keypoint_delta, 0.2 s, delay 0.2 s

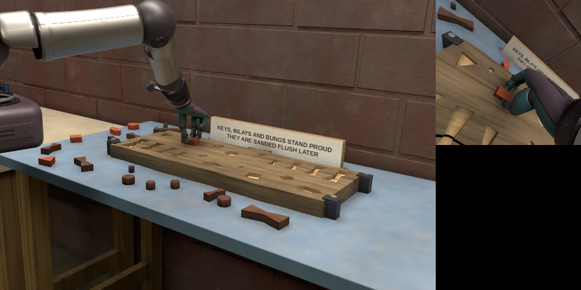R -77 384 1463, 1 100 2, 60 -2 80, 19, tips 15 30 124, 23 64 125, 6 63 125, -10 43 56, -22 41 51. Base. Camera 444, 1 27 96, 100 -3 0

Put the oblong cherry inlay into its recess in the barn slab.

R499513498509500512492500489t503529488i498486495m499486494r500500500l500500500
